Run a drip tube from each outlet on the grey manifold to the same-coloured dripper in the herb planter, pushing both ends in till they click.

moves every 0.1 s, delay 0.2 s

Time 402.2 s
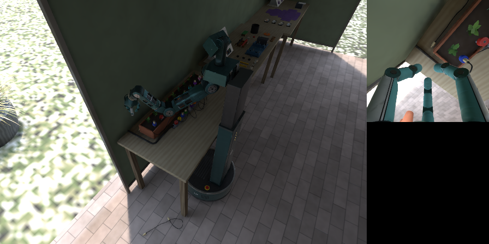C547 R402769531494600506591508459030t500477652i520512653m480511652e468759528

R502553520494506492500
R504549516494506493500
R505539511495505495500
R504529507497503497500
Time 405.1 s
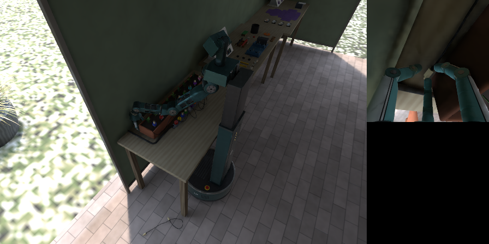C547 R403824544512599492584485448032t500477652i522512653m479512653e476771541

R498505502505500507500t500506498i491495496m509495496
R498505502
hold
hold
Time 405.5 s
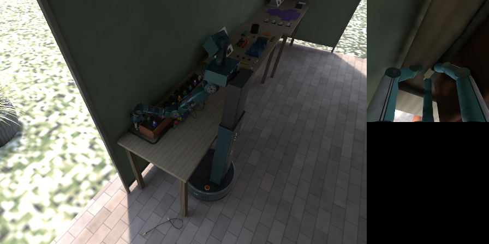C547 R401824545501600499585499447030t500480651i522513652m479512652e480776539

R499505501
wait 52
R499504502
R499502502
R498497502
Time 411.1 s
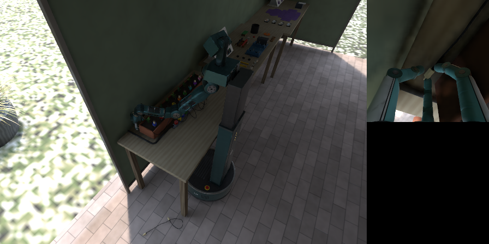C547 R401824545500600500585500447028t500483650i522513652m480512652e481776539

R498490502i491495497
R498480501t500502499i495497498m505497498
R499474501t500503499i495497499m504497499
R500477500t500500502i502501503m498501503
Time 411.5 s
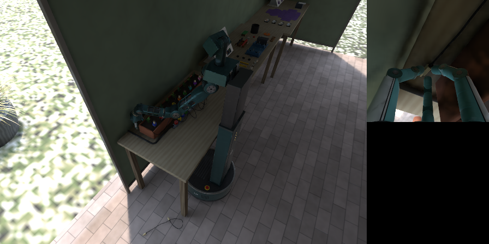C547 R400823546500600500585500447017t500483650i514508649m486508650e480776539

R500488500i503501504m498501504
Rt500500502i501501503m499501503
Rt500503501i498499501m502499501
Rt500504500i496498500m504498500
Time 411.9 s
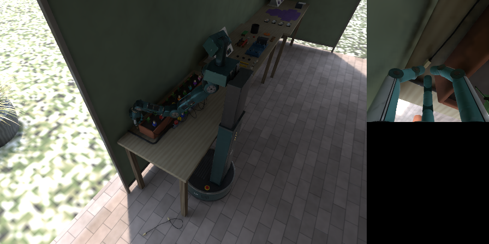C547 R400814546500600500585500447015t500483652i513508651m486508651e479774539

Rt500505500i496498500m504497500
Rt500505500i496498500m504497500
Rt500505500i496498500m505497500
Rt500505500i496498500m505497500
